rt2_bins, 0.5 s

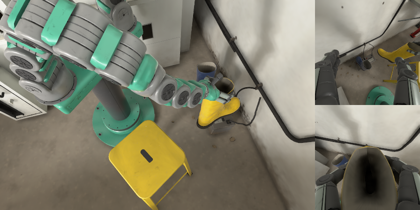R 642 163 823, 33 73 -60, 91 -41 1, 68, tips 0 -42 145, 12 41 147, -12 45 146. L 359 514 1030, 74 6 -68, 20 -97 13, 126, tips 0 75 145, 12 -74 147, -12 -74 147. Camera 690 -298 1508, -30 33 -89, 83 56 -7

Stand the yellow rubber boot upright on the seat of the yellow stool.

0 122 74 206 127 128 140 148 128 128 128 128 128 128 128 128 128 128 128 128 128 128 128 0 128 128 128 128 128 128 128 128 128
